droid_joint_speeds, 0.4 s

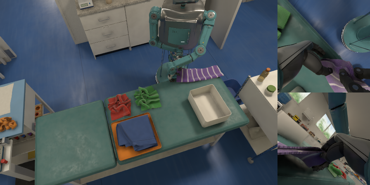R joints 12 6 -79 93 -81 -75 91, 365 57 799, 75 4 -66, 66 3 75, 0, tips 12 41 123, 21 54 125, 3 55 125. L joints 64 -3 -84 57 57 -90 0, 422 35 743, -36 66 -66, -32 58 75, 58, tips 15 -11 124, 21 -84 125, 4 -84 126. Torso joints 290. Base. Camera 1589 16 2253, -52 -17 -84, -21 97 -7

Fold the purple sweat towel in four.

[0.00, 0.00, 0.00, -0.01, 0.00, 0.00, 0.01, 1.00, 0.000, 0.000, 0.000, 0.000, 0.000, 0.000, 0.000, 0.000, 0.000, -0.02, 0.11, -0.03, 0.16, 0.01, 0.00, 0.06, 0.52, 0.001, -0.020, -0.002, 0.000, 0.013, -0.002, 0.000, 0.008, -0.002, 0.003, 0.000, 0.000, 0.000]
